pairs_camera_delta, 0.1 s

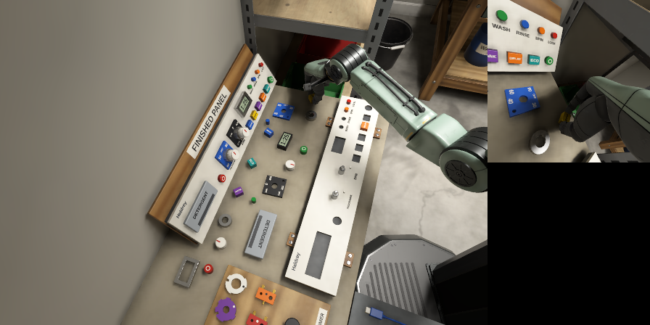R 227 -219 998, 10 51 86, -25 -82 52, 8, tips 19 37 148, 21 75 150, 8 53 84, -13 48 74. Camera 1646, -10 -51 -85

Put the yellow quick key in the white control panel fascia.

position x=+5 y=+2 z=-27 rotation rx=+0.3 ry=+1.4 rz=+2.4 grip=-8 thumb thumb_x=+1 thumb_y=+9 thumb_z=-2 index index_x=+2 index_y=-9 index_z=-3 middle middle_x=+0 middle_y=+0 middle_z=-4 ring ring_x=+0 ring_y=+1 ring_z=-3
